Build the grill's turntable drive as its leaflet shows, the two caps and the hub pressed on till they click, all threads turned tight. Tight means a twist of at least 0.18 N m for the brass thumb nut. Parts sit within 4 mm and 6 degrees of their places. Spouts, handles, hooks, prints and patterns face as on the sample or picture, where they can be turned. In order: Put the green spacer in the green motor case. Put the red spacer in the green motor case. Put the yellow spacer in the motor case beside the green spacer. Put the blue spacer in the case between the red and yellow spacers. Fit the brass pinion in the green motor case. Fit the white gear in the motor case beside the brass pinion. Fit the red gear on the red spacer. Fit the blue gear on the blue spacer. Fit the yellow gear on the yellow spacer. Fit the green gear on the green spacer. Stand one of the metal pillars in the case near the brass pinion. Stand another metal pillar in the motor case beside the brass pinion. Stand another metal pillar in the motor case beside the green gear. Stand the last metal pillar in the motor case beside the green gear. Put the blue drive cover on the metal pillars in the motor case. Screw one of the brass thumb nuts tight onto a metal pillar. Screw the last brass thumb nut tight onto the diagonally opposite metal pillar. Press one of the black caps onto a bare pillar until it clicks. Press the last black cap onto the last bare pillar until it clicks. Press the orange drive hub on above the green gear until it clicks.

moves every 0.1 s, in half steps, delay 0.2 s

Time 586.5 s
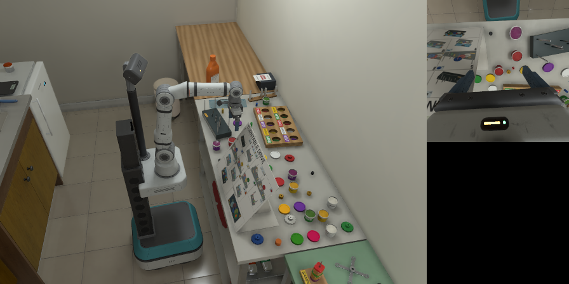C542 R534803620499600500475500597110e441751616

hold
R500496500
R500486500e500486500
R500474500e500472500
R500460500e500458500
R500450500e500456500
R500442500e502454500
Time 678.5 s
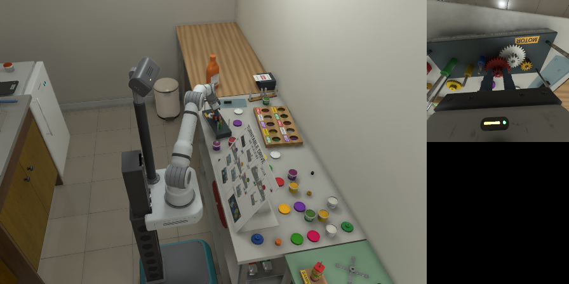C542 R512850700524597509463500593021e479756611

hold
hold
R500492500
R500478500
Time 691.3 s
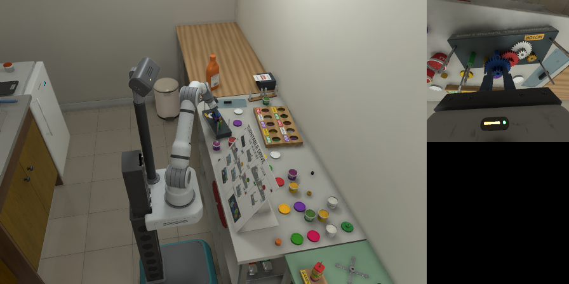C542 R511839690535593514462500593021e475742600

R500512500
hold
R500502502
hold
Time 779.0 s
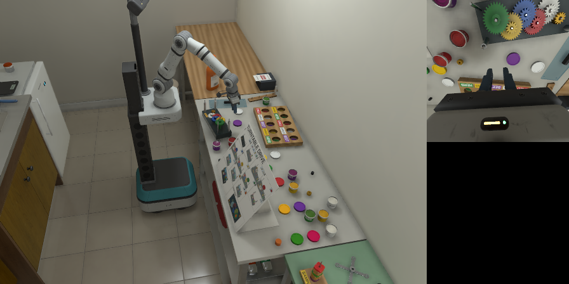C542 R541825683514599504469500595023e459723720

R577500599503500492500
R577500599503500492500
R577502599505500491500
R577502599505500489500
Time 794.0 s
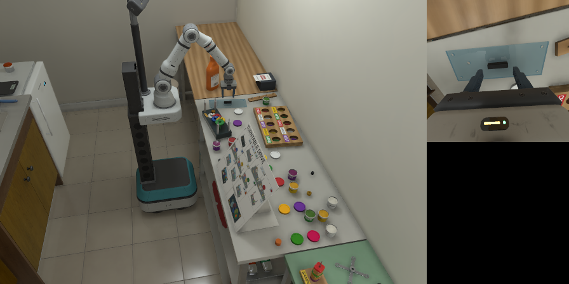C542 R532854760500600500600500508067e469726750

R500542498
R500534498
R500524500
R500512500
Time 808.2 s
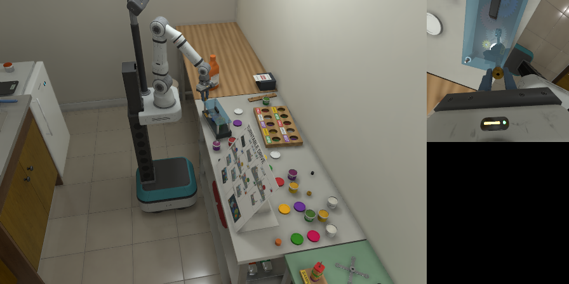C542 R490832721500600500427500432024e422712741

R500504500500500500500
hold
hold
R500504500500528500500
R500504500502558500500
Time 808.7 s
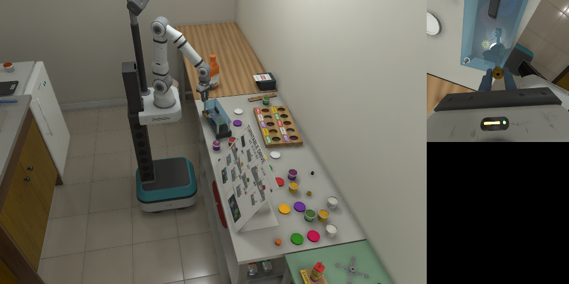C542 R490833721500600500427500432024e424712740

R500504500502590500500
R500506500502610500500
R502506500502620500500
R502506500502622500500
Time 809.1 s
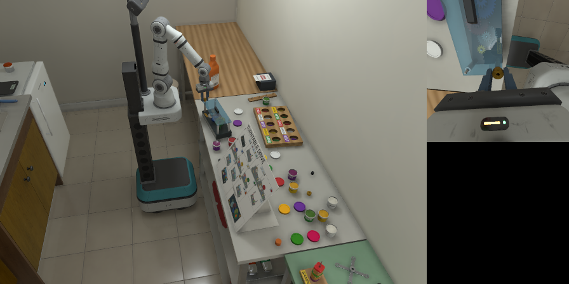C542 R490833721500600500405500470024e424712740

R502506500502622498500
R502506500502622498500
R502506500502622498500
R502506500502622498500
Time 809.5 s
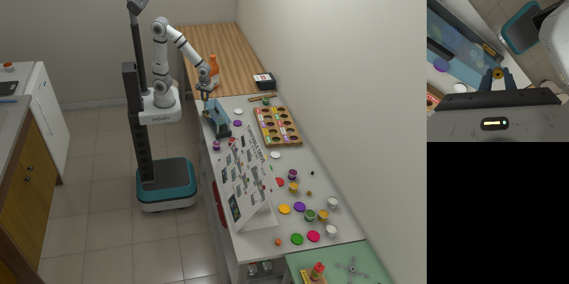C542 R490833721499600499413500550024e424712740

R502506500502622498500
R502506500502624498500
R504506500502624498500
R504506500502622498500
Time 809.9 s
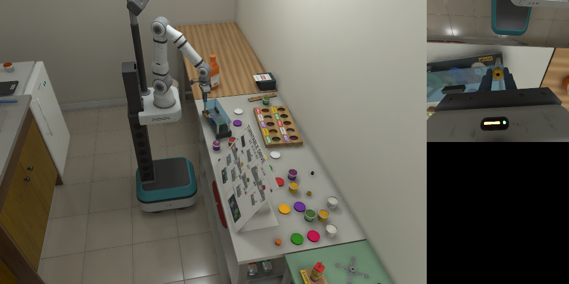C542 R490833721499600500478500598024e424712740

R504506500502622498500
R504506498502622498500
R504506498502622498500
R502506498502622498500
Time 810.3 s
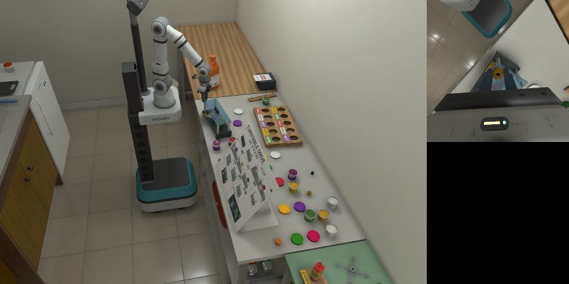C542 R490833721499600500558501581024e424712740

R502506498500624498500
R502506498500624498500
R502506498500622498500
R502506498500622498500
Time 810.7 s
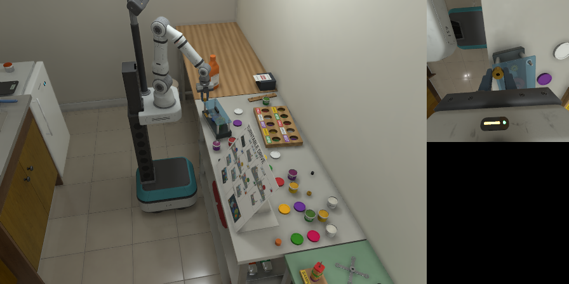C542 R490833721499600500599501511024e424712740

R502506498500622498500
R502506498500622498500
R502506498500622498500
R502506498500620498500
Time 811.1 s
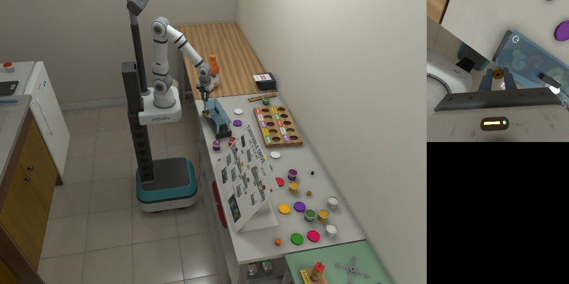C542 R490833721499600500575501434024e424712740

R500506498500604498500
R500506498500582498500
R500506498500550498500
hold
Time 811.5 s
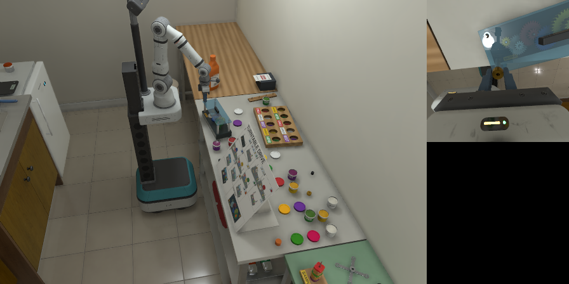C542 R490833721499600500510500401024e424712740

hold
hold
R500500500500500500500
hold
hold
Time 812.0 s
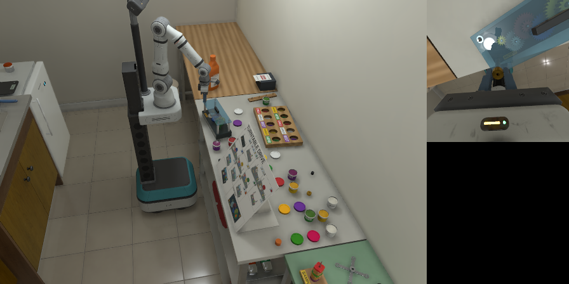C542 R490833721500600500495500400024e424712740

hold
R500502498500470498510
R500506498498438498509
R500506498498404500500
R500506498498386500500
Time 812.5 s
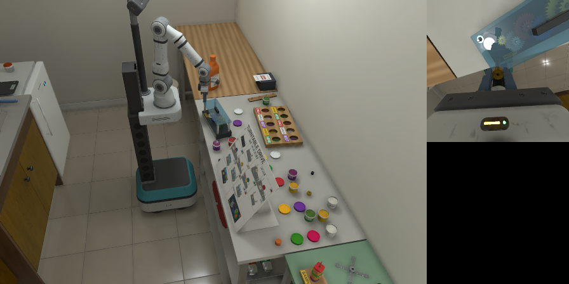C542 R490833721500600500501500400024e424712740

R502502500500374500500
R500500502500372500500
R500500500498372500500
R500500500498372500500
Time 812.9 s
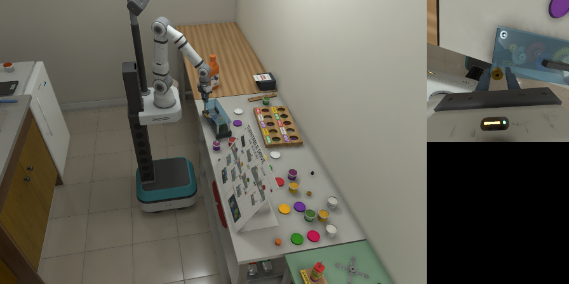C542 R490834721500600500568500426033e425712740

R500500500498372500500
R500500500500372500500
R500500500500372500500
R500502500500372500500
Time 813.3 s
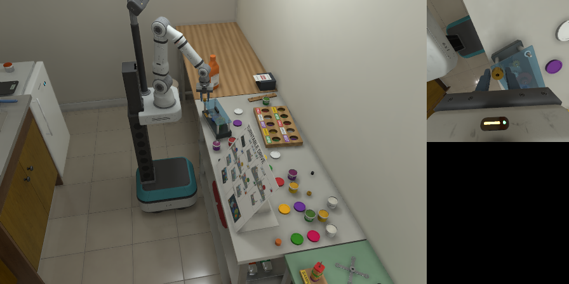C542 R490834721500600500600500506033e425712740

R500502500498372500500
R500500500498372500500
R500500500498372500500
R500500500498372500500
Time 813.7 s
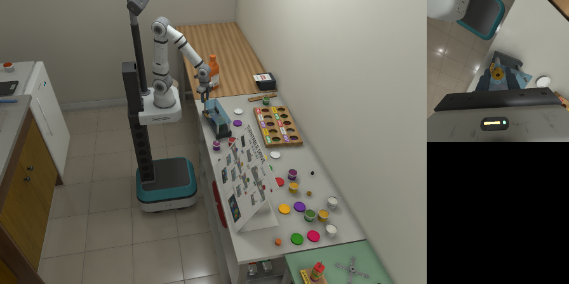C542 R490835721500600500559500581033e425712740

R500502500498372500500
R500500500498372500500
R500500500498372500500
R500500500498372500500
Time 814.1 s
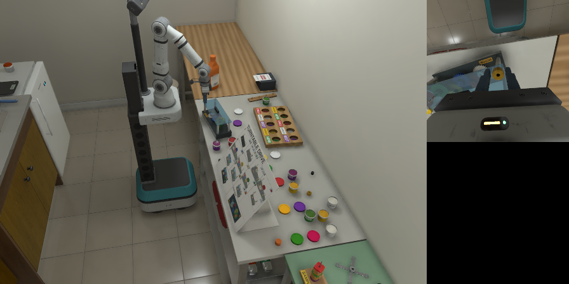C542 R490835721500600500475500597033e425712740

R500502500500372500500
R500502500500372502500
R500500500498372500500
R500500500498370500500
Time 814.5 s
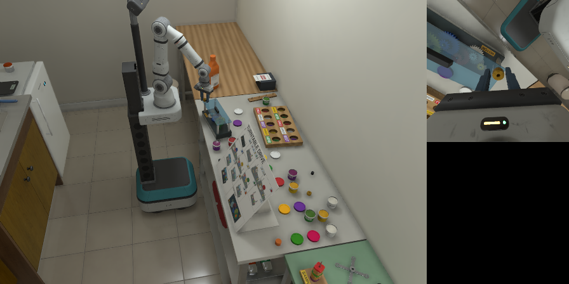C542 R490835721500600500409500542033e425712740

R498500500498370500500
R500500500498374500500
R500500500500392500500
R500500500500416500500
